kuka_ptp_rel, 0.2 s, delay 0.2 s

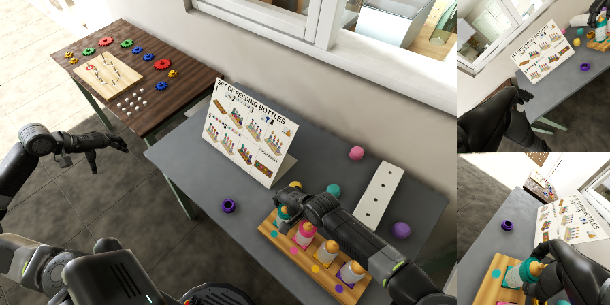R joints 115 49 -123 111 98 -34 -1, 459 -138 144, 0 0 -100, 55 84 0, 45, tips 15 16 124, 24 76 125, 6 77 125, -10 42 57, -22 41 52. L joints 100 103 -71 118 103 -77 -2, 329 434 293, 0 -1 -100, -94 34 0, 96, tips 15 12 123, 21 -106 124, 4 -106 125, -13 -107 122, -28 -104 102. Torso joints 279. Base. Camera 97 -199 974, 49 33 -81, 45 -89 -10

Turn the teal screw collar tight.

R: PTP_REL {A1 -6.54, A2 -0.13, A3 8.45, A4 3.94, A5 -14.21, A6 -13.57, A7 23.71}
R: GRIP(30.1)
L: PTP_REL {A1 -0.64, A2 0.09, A3 0.42, A4 -0.04, A5 0.10, A6 0.23, A7 -0.13}
